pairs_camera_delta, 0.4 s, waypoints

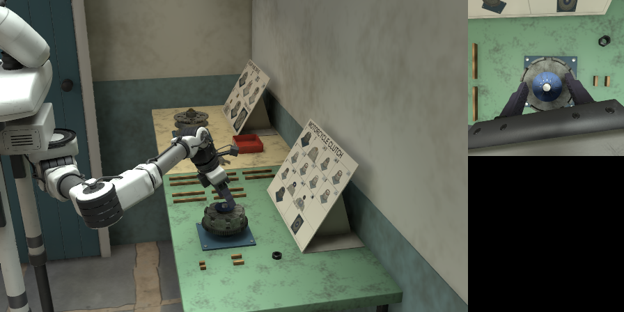R -23 124 1613, 39 78 50, 41 34 -85, 67. Base. Camera 848, -1 -93 -38

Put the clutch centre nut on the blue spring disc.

position x=+8 y=-8 z=-11 rotation rx=-0.1 ry=+15.0 rz=+7.8 grip=-30 | base forward=+0 left=+0 turn_left=+0.0
